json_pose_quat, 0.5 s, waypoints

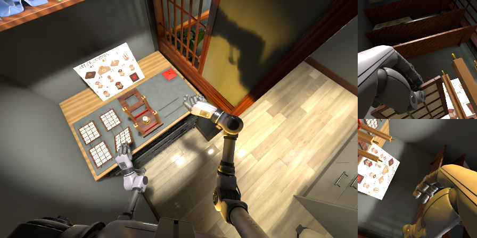R 540 -21 423, 91 36 -22, -34 93 11, 50, tips 15 14 124, 23 79 125, 5 79 125, -11 40 66, -27 38 60. L 300 340 182, 90 30 -33, -24 -31 -92, 0, tips 15 -40 122, 21 -56 125, 5 -54 125, -11 -40 59, -27 -38 54. Base. Camera 215 7 949, 36 5 -93, 13 -99 0
{"right": {"position": [0.540, -0.021, 0.423], "rotation": [0.607, -0.102, 0.773, 0.150], "gripper": 0.050, "thumb": [0.015, 0.014, 0.124], "index": [0.023, 0.079, 0.125], "middle": [0.005, 0.079, 0.125], "ring": [-0.011, 0.040, 0.066], "little": [-0.027, 0.038, 0.060]}, "left": {"position": [0.300, 0.340, 0.182], "rotation": [0.430, -0.709, 0.402, -0.389], "gripper": 0.000, "thumb": [0.015, -0.040, 0.122], "index": [0.021, -0.056, 0.125], "middle": [0.005, -0.054, 0.125], "ring": [-0.011, -0.040, 0.059], "little": [-0.027, -0.038, 0.054]}, "base": [0.000, 0.000, 0.000]}

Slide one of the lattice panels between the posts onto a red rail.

{"right": {"position": [0.541, -0.021, 0.423], "rotation": [0.607, -0.101, 0.774, 0.150], "index": [0.024, 0.079, 0.125], "ring": [-0.012, 0.040, 0.065], "little": [-0.027, 0.038, 0.058]}, "left": {"position": [0.347, 0.320, 0.291], "rotation": [0.373, -0.495, 0.379, -0.687], "thumb": [0.018, -0.063, 0.112], "index": [0.020, -0.039, 0.118], "middle": [0.005, -0.039, 0.116], "ring": [-0.012, -0.042, 0.057], "little": [-0.027, -0.039, 0.052]}}
